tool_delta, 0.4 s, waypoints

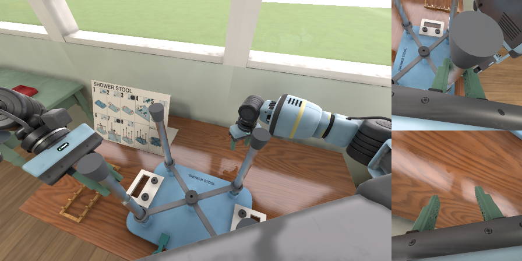R 193 541 406, 2 100 0, -94 2 -34, 60. L -177 307 132, 69 64 -35, -45 -1 -89, 24. Base. Camera 651, 0 74 67, 100 0 0

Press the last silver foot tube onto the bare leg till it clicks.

R500500500499499500500 L473500522500498499476 B500499500
